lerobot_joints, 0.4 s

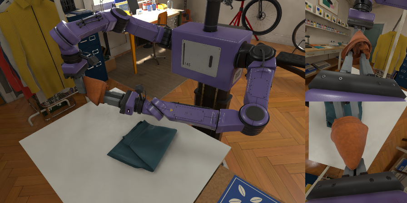R joints 123 25 58 56 -18 -115 121, 622 -230 1168, 0 0 -100, 86 51 0, 9. L joints 68 22 98 92 -77 17 136, 578 -154 1139, 49 -85 21, -86 -50 -1, 24. Torso joints 791. Base. Camera 904 400 1567, -58 -54 -60, -65 76 -5
{"right_j1.pos": 122.8, "right_j2.pos": 24.5, "right_j3.pos": 57.7, "right_j4.pos": 56.2, "right_j5.pos": -18.3, "right_j6.pos": -114.5, "right_j7.pos": 121.3, "right_grip.pos": 10, "left_j1.pos": 68.2, "left_j2.pos": 21.5, "left_j3.pos": 97.6, "left_j4.pos": 92.2, "left_j5.pos": -77.2, "left_j6.pos": 17.5, "left_j7.pos": 136.3, "left_grip.pos": 26, "t1.pos": 790.8, "forward.pos": 0.0, "left.pos": 0.0, "turn_left.pos": 0.0}

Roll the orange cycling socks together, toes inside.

{"right_j1.pos": 122.8, "right_j2.pos": 24.6, "right_j3.pos": 57.7, "right_j4.pos": 56.2, "right_j5.pos": -18.3, "right_j6.pos": -114.6, "right_j7.pos": 121.3, "right_grip.pos": 8, "left_j1.pos": 70.0, "left_j2.pos": 20.2, "left_j3.pos": 97.3, "left_j4.pos": 90.9, "left_j5.pos": -74.4, "left_j6.pos": 17.3, "left_j7.pos": 135.1, "left_grip.pos": 26, "t1.pos": 790.8, "forward.pos": 0.0, "left.pos": 0.0, "turn_left.pos": 0.0}
